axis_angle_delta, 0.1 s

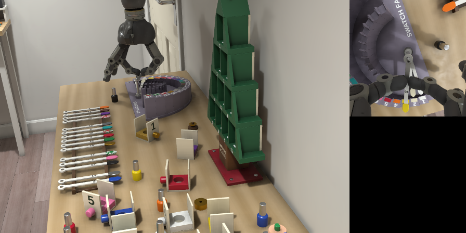R 802 103 70, 0 0 -100, -55 84 0, 1, tips 0 -14 158, 30 102 172, 0 10 160, -30 102 172. Camera -6 -944 513, 61 68 -41, 72 -69 -6

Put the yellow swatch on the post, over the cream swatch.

position: 0.0 0.0 -1.0; gripper: 0.0; thumb: 0.0 0.3 -0.1; index: 0.0 0.0 0.0; middle: 0.0 -0.4 -0.2; ring: 0.0 0.0 0.0
